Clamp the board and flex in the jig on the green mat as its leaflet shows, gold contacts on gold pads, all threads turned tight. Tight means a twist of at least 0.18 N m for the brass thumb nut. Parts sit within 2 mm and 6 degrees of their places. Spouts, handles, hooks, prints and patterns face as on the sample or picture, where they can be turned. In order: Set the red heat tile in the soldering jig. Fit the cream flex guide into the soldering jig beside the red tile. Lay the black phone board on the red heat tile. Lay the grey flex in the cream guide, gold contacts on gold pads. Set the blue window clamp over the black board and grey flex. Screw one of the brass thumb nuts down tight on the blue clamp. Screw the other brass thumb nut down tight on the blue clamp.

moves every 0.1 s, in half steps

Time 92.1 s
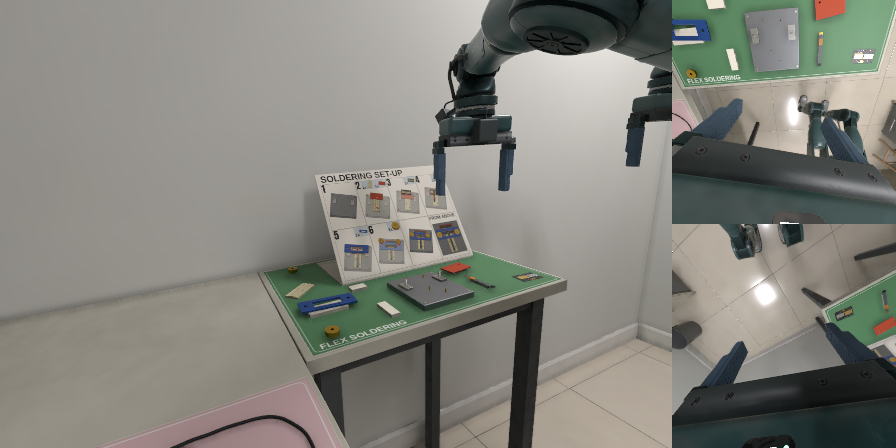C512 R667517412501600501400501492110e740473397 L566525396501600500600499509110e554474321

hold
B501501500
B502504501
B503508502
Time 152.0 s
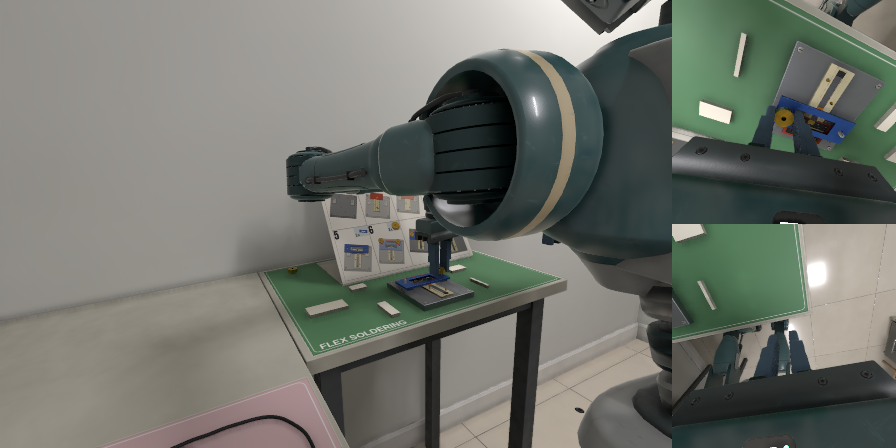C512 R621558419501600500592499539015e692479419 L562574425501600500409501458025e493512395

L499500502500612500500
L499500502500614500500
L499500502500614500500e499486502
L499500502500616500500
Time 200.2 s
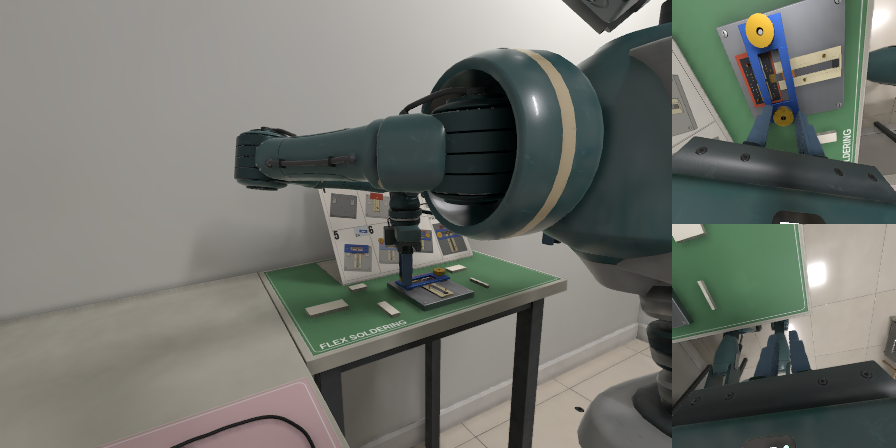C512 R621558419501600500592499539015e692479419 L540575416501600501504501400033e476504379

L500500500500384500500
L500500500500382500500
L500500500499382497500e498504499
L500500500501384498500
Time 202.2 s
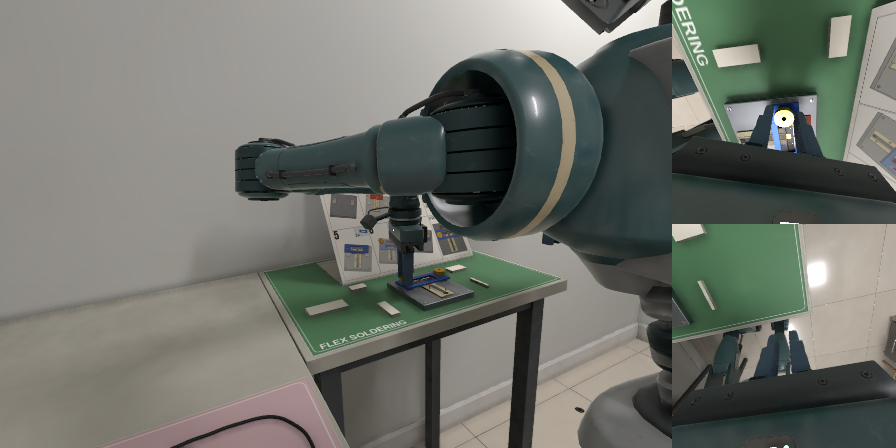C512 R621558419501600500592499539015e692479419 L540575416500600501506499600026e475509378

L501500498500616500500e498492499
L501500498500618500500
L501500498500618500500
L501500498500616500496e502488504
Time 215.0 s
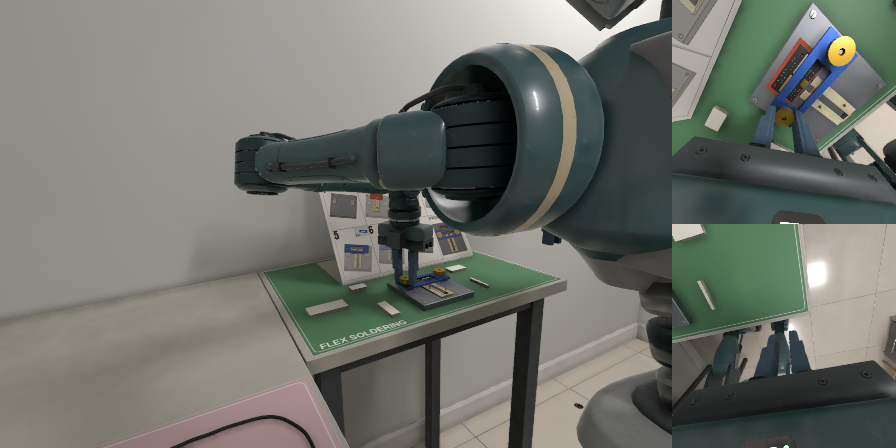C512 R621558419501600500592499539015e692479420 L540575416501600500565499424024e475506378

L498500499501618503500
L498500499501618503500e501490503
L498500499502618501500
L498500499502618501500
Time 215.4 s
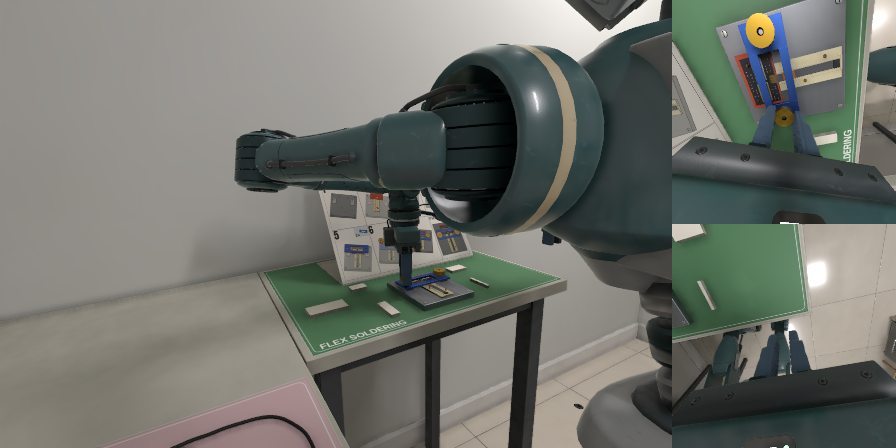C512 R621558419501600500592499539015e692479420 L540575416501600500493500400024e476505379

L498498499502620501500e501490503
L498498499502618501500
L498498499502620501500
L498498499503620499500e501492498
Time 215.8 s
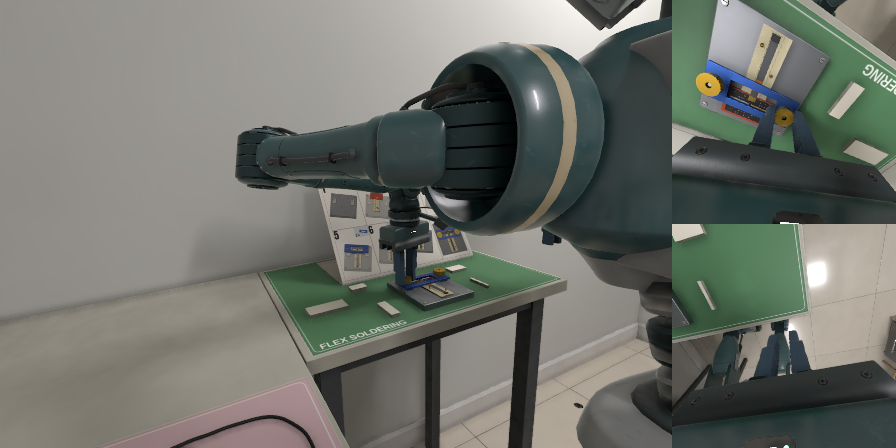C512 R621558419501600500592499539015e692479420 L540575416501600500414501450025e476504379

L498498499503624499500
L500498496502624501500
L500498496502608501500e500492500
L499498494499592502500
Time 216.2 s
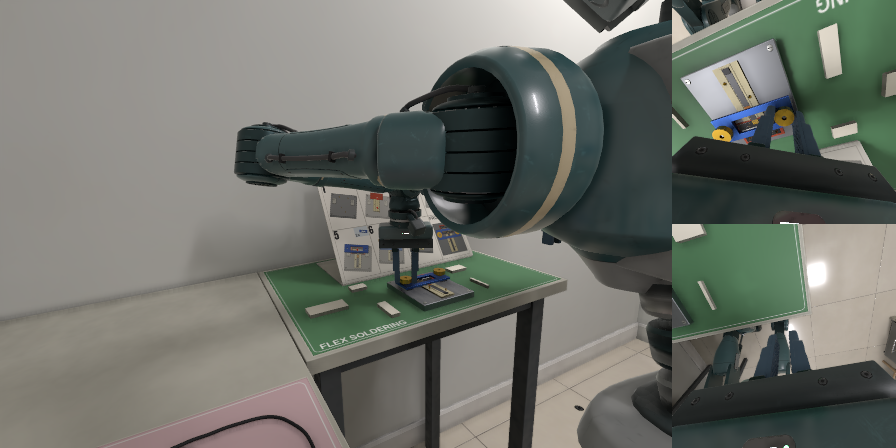C512 R621558420501600500592499539015e692479419 L540575416501600501403501525026e476503379

L498498499499574502500
L498498499500556500500
L500498500500540500500
L500498500500530500500
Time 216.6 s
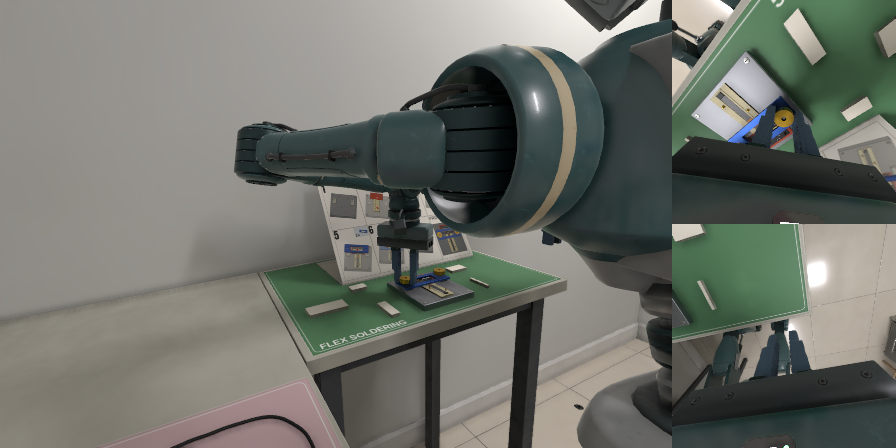C512 R621558419501600500592499539015e692479419 L540575416501600500416501554024e476502379

hold
L500498500502514501500
hold
hold
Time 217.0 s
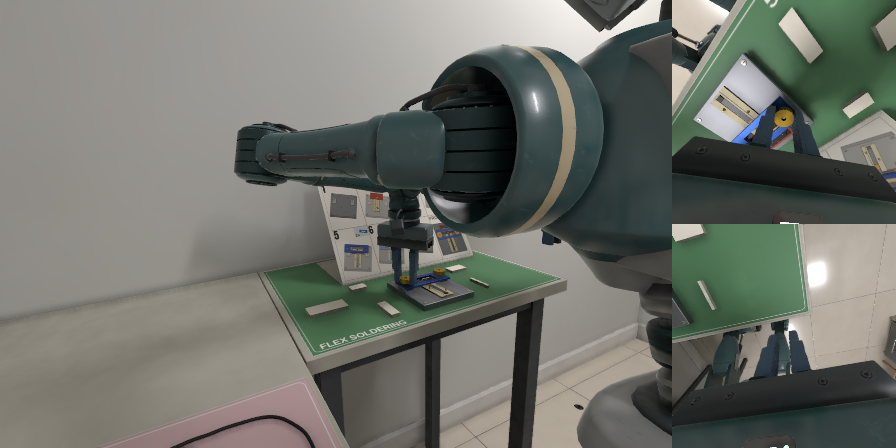C512 R621558419501600500592499539015e692479419 L540575416501600500418501557024e476502379

L500498500500518500500
L500498500500526500500
L500498500502528501500
L500498500502524501500e500494500
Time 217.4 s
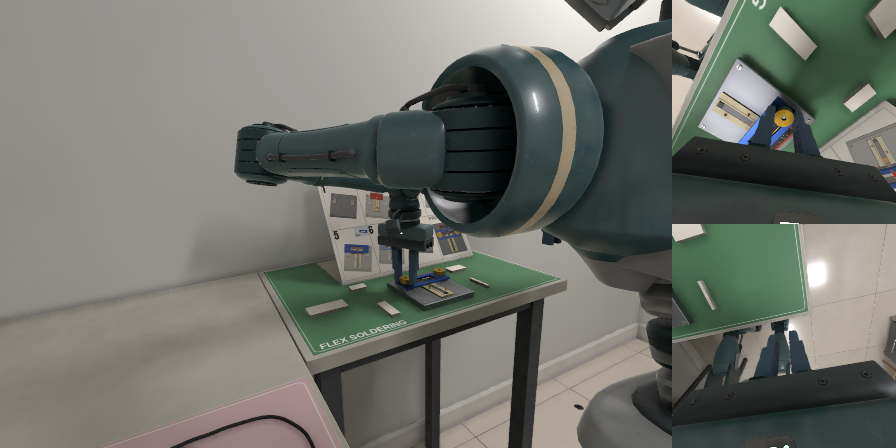C512 R621558419501600500592499539015e692479419 L540575416501600501425500566025e476502379

L500498500500518500500
hold
hold
hold
hold
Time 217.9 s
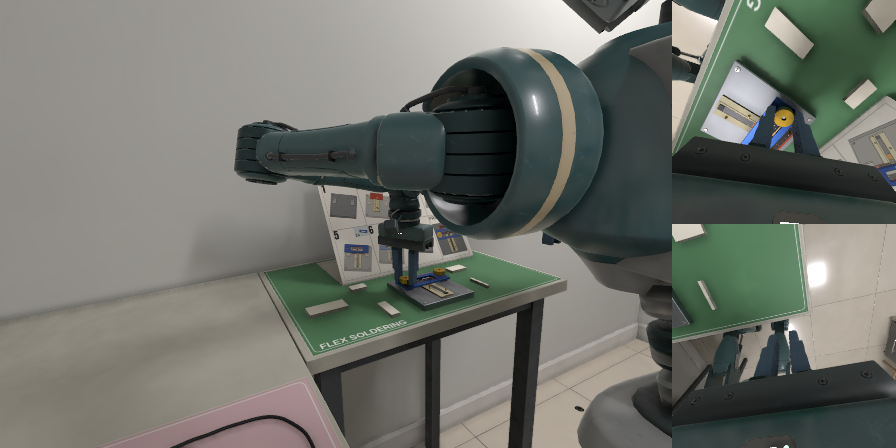C512 R621558419501600500592499539015e692479419 L540575416501600500428500569025e476502379

L500498500500506500510
hold
L498500499
hold
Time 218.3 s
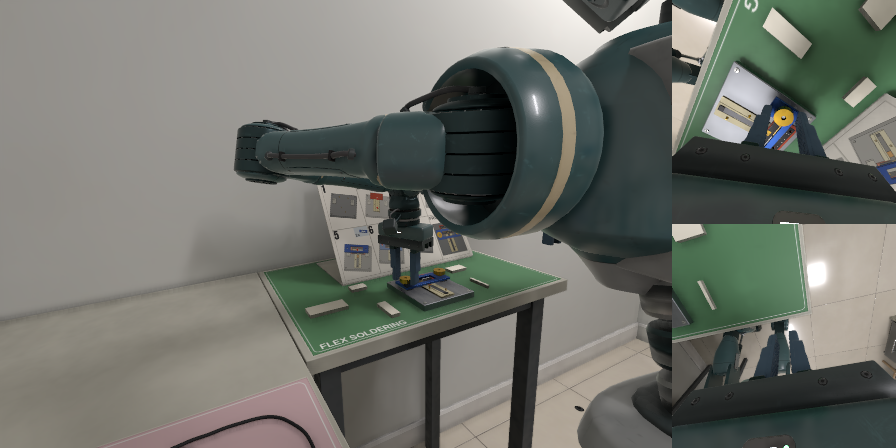C512 R621558419501600500592499539015e692479419 L540575416501600501429500571035e476502379

hold
hold
R500500500500500500535 L501482498500500500515
L498462499
L486438496500492500500
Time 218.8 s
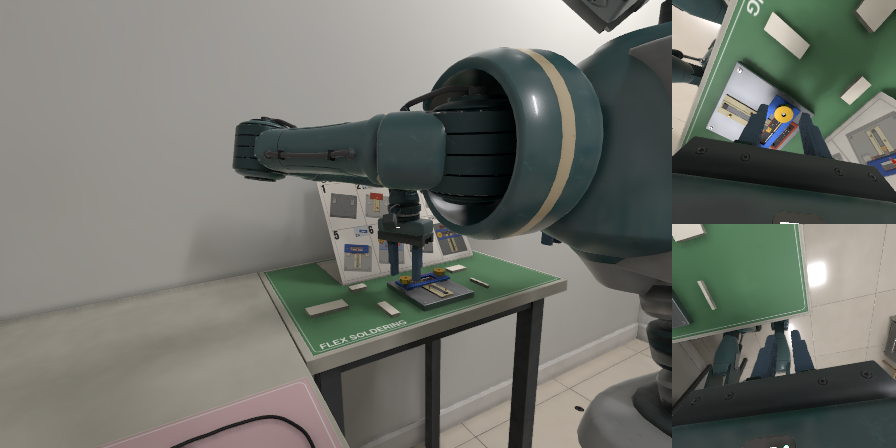C512 R621558419501600500592499539025e692479419 L540571416501600501429500571049e476500378

L470424491500484500500e478462463
L446432485500470500500e467464442
L429450482500462500500
L438466483498468499500
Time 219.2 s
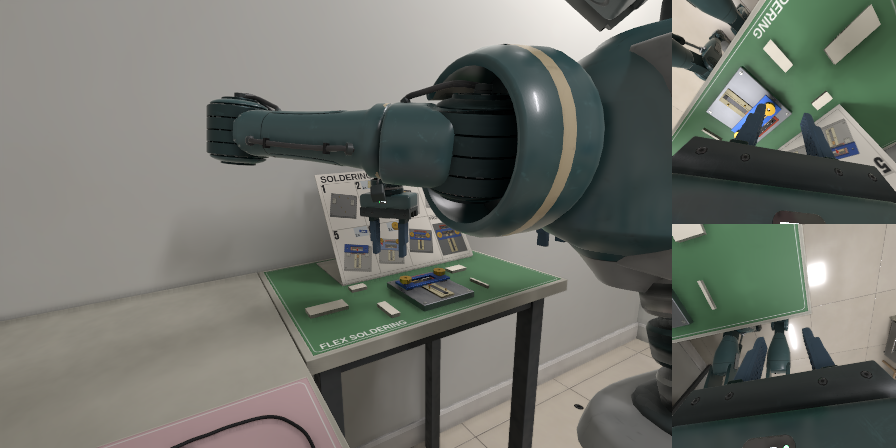C512 R621558419501600500592499539050e692479419 L529557413501600501416500555050e469494367

L458478488500476500500
L479490496
L493498500499496502500
L500500500
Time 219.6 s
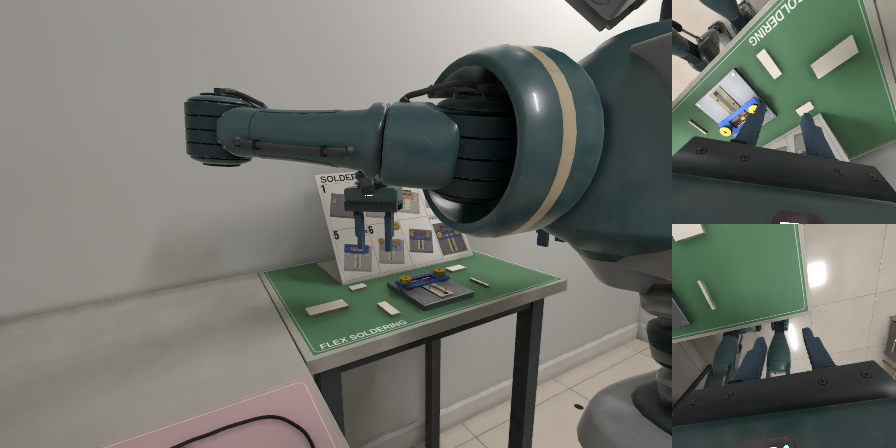C512 R621558419501600500592499539050e692479419 L523554412501600501411500545050e467494361

hold
hold
hold
hold
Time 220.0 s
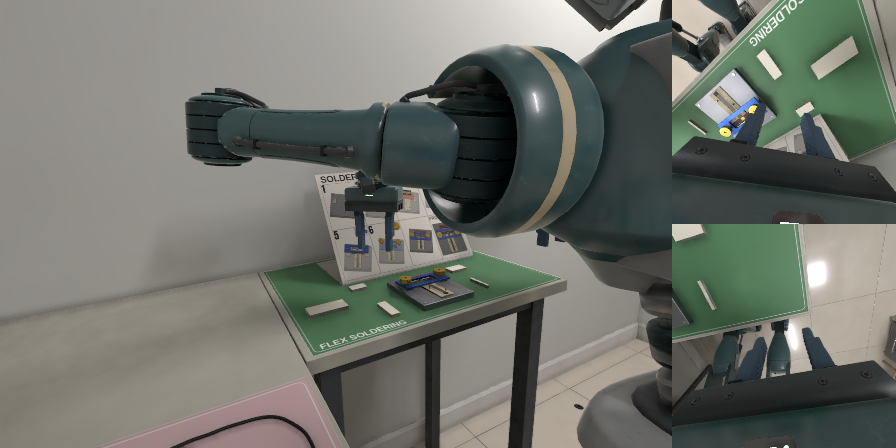C512 R621558419501600500592499539050e692479419 L523554412500600501411500545050e467494361

hold
hold
hold
hold
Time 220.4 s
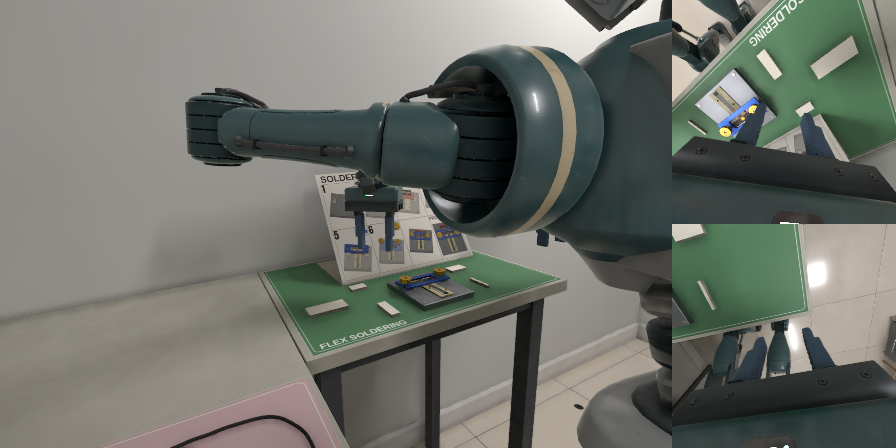C512 R621558419501600500592499539050e692479419 L523554412500600501411500545050e467494361

done
